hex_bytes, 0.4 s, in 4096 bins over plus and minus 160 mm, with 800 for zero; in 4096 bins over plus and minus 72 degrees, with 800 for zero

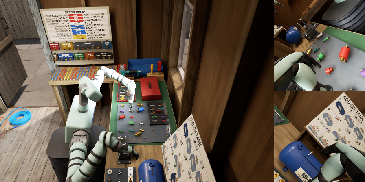R -73 999 710, 0 100 0, 100 0 5, 81, tips 13 -10 103, 18 89 104, 3 90 105. L -85 1257 1429, 0 100 2, -4 -2 100, 33, tips 12 -8 104, 13 -71 106, 5 -36 62. Base. Camera 1359, -1 60 80, 100 2 0

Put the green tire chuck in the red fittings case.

7FC8028028008008000008008008008008008008008008007C63088148077F7800962800800800800800800800800800800800800
